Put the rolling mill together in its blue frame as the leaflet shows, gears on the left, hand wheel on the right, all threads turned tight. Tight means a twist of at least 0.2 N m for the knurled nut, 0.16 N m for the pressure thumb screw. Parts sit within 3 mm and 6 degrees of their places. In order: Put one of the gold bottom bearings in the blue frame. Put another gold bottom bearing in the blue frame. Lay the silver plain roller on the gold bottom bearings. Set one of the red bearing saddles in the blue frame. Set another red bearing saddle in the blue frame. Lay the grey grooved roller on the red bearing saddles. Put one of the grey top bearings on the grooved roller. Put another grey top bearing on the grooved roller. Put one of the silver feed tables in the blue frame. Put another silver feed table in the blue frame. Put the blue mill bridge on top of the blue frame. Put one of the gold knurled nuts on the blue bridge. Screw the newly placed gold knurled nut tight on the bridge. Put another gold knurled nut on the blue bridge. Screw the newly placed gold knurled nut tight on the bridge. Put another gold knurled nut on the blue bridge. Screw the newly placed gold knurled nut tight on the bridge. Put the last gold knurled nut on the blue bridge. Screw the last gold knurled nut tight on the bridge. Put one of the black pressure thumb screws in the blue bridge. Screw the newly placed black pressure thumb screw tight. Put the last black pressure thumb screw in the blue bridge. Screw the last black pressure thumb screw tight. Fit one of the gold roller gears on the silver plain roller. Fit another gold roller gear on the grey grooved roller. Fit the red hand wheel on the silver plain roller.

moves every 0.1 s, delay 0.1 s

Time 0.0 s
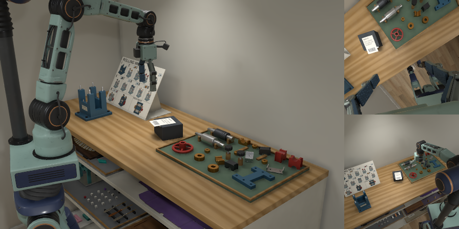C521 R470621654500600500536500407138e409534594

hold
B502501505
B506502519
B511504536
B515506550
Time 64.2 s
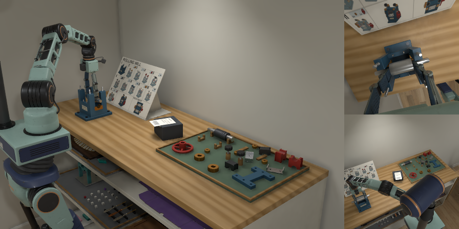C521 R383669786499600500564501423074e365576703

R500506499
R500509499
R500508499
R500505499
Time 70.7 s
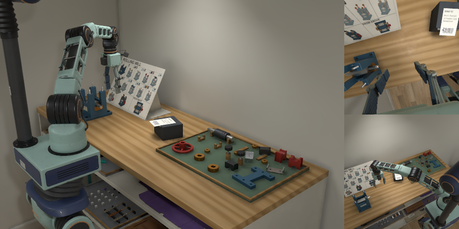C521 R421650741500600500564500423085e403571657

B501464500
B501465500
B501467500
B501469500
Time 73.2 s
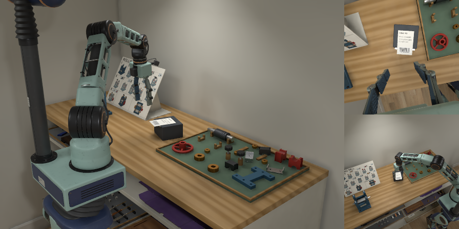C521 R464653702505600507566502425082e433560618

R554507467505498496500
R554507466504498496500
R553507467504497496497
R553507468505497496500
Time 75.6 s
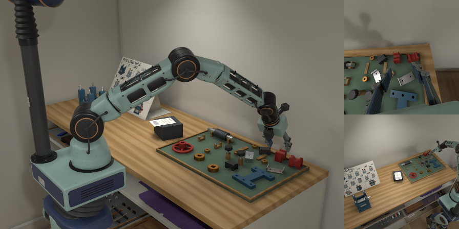C521 R608673615535579550581501441065e508581558

R518503489
R511501494501500498500
R506501497
hold
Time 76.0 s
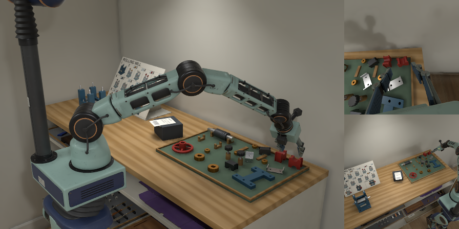C521 R615674610537577552582501442065e511586556

hold
hold
hold
R501500500
hold
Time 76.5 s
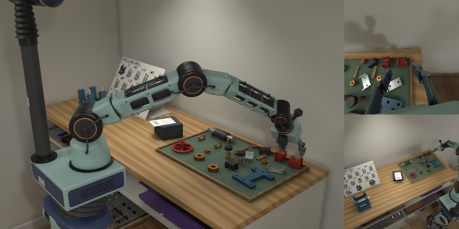C521 R616674610537577552581500442065e511586556

R500500500
hold
R500501501
R503507504
R506513509
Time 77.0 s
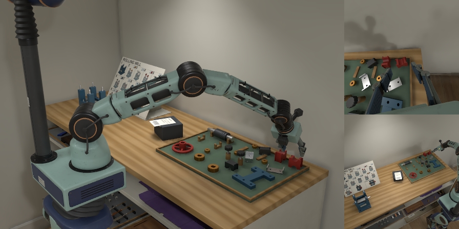C521 R616675610537577552581500442065e512588557

R510521515500501500500
R512527519
R512528518
R511524516
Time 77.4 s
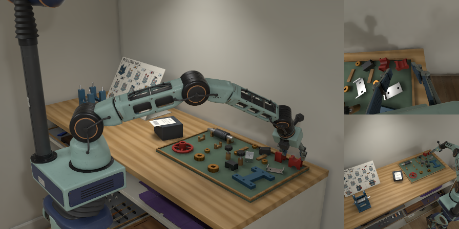C521 R620684617537577552581501442065e515601563

R509517512
R506511508
R503506504
hold
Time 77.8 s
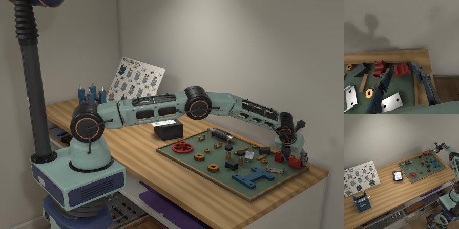C521 R624691621537577552581501441065e516611566

hold
R501499500500501500474
hold
R500500500
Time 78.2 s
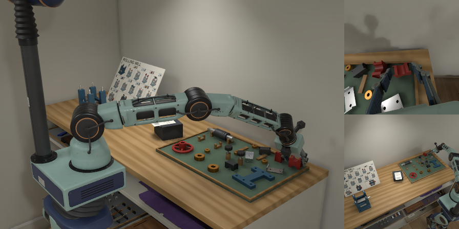C521 R624691622538577552581500441063e516611566

hold
hold
hold
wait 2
R500495499
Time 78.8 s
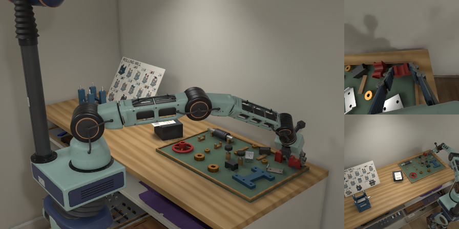C521 R624691622538577552580500441049e516611566

R500488499
R501474500
R500464500
R500462500
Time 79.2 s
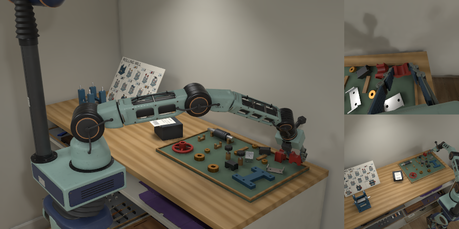C521 R624682621538577552580500440049e515604566

R500468501
R500478501
R500487500
R500494499
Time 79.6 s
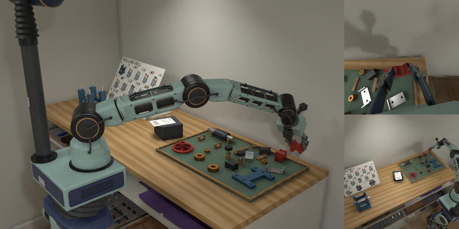C521 R624672622538577552580500441049e514599566

hold
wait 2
R500499500 B500501500
B500504500
B500508500
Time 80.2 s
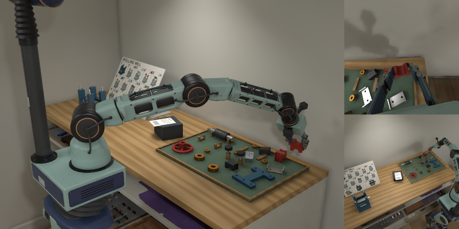C521 R624672622538577552580501441049e514599566

B500511500
B500515500
B500519500
B500523500
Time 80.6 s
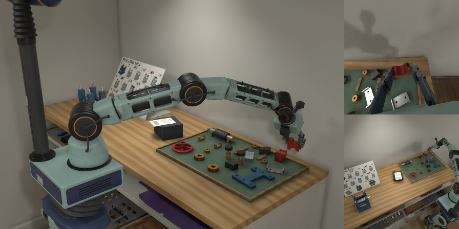C521 R621672625538577552580501441049e511599570

B499526500
B499528500
B500530500
B500533500
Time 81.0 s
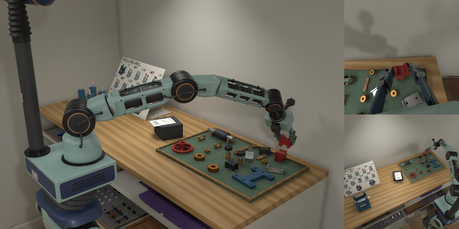C521 R613672635538577552580500441049e502599581

B500535500
B500536500
B500537500
B499537500
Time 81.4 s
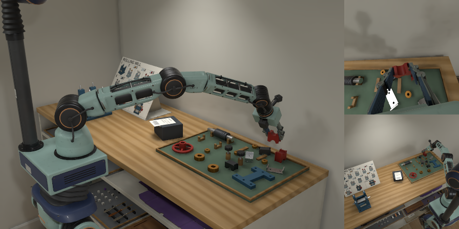C521 R603672647538577552580500441049e492599593

B499538499
B500538499
B500538500
B500536500
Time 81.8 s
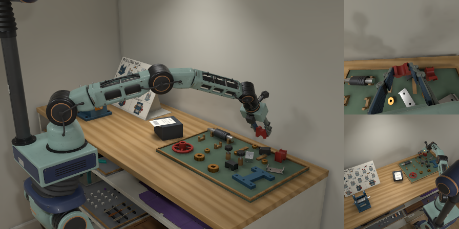C521 R592672659538577552580500440049e481599606

B499534500
B499532500
B500531500
B500528500
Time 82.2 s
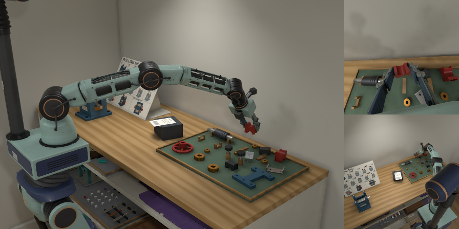C521 R583672671538577552580500440049e472599617

B500525500
B500522500
B500519500
B500515500
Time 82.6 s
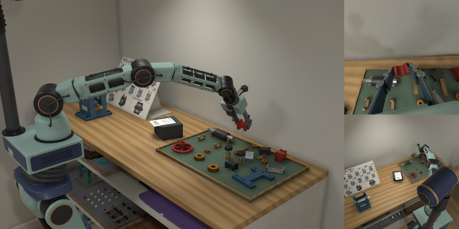C521 R576672679538577552580500440049e465599625

B500511500
B499507500
B499504500
hold
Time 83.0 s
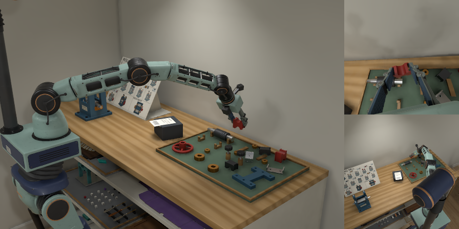C521 R573672683538577551580500440049e463599627

hold
R493498503500499500500
R484497508499497500500
R471493516498494500500
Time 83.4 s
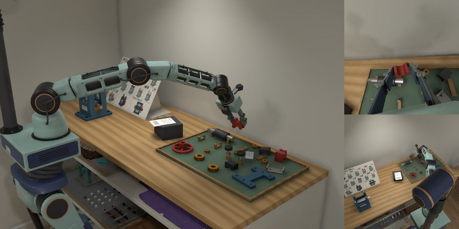C521 R571672684537577552581500441049e462595627

R458493524498491501500
R450492527499489501500
R446492529499488502500
R446492529499488502500
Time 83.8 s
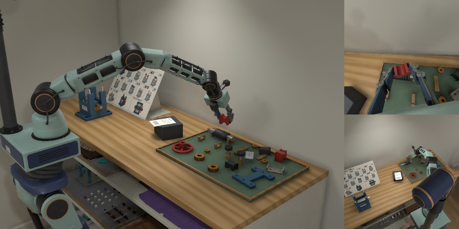C521 R552669694530578555588499453049e455578627

R446493530498488501500
R445495530498488501500
R445496531499488501500
R446497530500488502500
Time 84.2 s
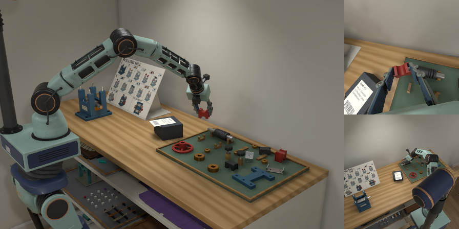C521 R531667706521580557594499467049e449570629

R446497530500487502500
R445498530499487501500
R445500530499488501500
R445502530500488501500e489492512
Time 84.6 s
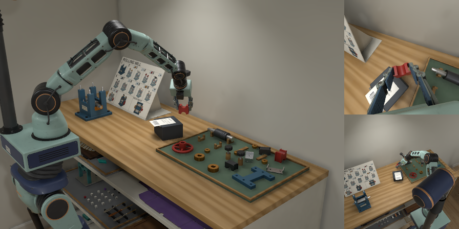C521 R504666721508581558599500487049e442562632

R447503530500488501500
R447505529500489501500
R446507529501488501500
R446509529502488500500
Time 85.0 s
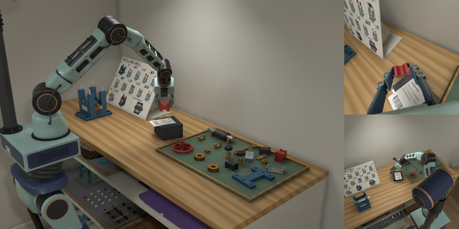C521 R480669734496581559600501505049e439561638

R448511529502489500500
R447512529503489501500
R448512528503489501500
R453517525503490501500
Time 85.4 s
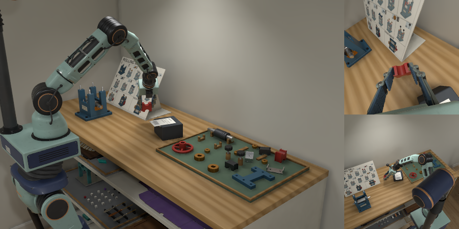C521 R460673745487579560598501520049e439563642

R461523521503491500500
R474529514502494500500
R486531507
R495525502501499500500
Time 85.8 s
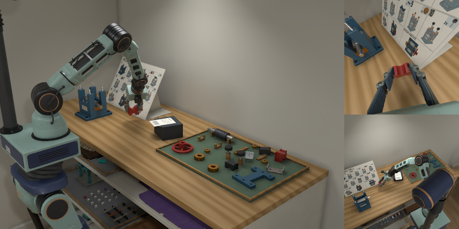C521 R442685755479577560594500533049e444574650

R499515500
R500506499
hold
hold
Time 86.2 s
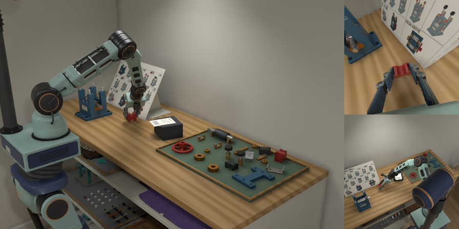C521 R441692756479577561594500534049e446578650

hold
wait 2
R501501500
R501504500
R500505500
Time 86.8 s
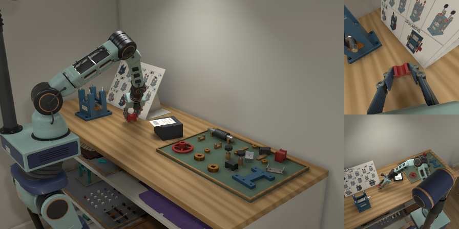C521 R441693756479577560594500534049e447578651

R500504499
R500504499
R499505499
R500499500
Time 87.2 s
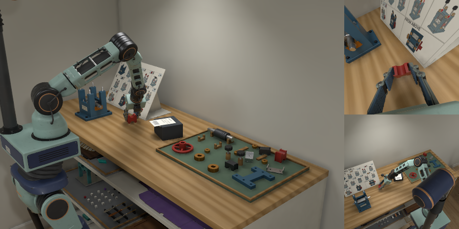C521 R441694756479576561594499534049e448580651

hold
R499499500
hold
hold
